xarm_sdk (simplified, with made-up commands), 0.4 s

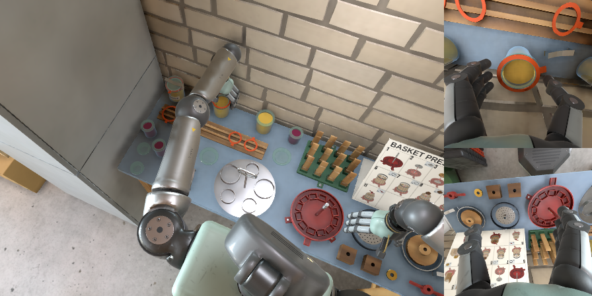R 351 -291 267, -1 0 -100, 0 100 0, 126, tips 0 -75 145, 23 74 147, 0 74 147, -23 74 147. L 695 365 107, -1 0 -100, -7 100 0, 90, tips 0 55 145, 23 -53 147, 0 -53 147, -23 -53 147. Base. Camera 8 40 1291, 37 18 -91, 41 -91 -1
right.set_servo_cartesian([351.1, -291.0, 267.0, -179.9, -0.5, -180.0])
right.set_gripper_position(850)
right.move_thumb(0.0, -75.3, 145.1)
right.move_index(23.0, 73.6, 146.7)
right.move_middle(0.0, 73.7, 146.7)
right.move_ring(-23.0, 73.6, 146.7)
left.set_servo_cartesian([694.6, 365.3, 107.3, 179.7, -0.4, -176.0])
left.set_gripper_position(608)
left.move_thumb(0.0, 54.8, 145.0)
left.move_index(23.0, -53.3, 146.8)
left.move_middle(0.0, -53.1, 146.7)
left.move_ring(-23.0, -53.0, 147.0)
base.move(0.0, 0.0, 0.0)

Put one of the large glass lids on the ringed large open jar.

right.set_servo_cartesian([351.2, -291.1, 266.9, -179.9, -0.4, -180.0])
left.set_servo_cartesian([694.1, 365.6, 119.5, 179.7, -0.4, -176.0])
left.set_gripper_position(611)
left.move_thumb(0.0, 54.7, 145.0)
left.move_index(23.0, -53.7, 146.8)
left.move_middle(0.0, -53.5, 146.7)
left.move_ring(-23.0, -53.4, 146.9)
base.move(0.0, 0.1, 0.0)
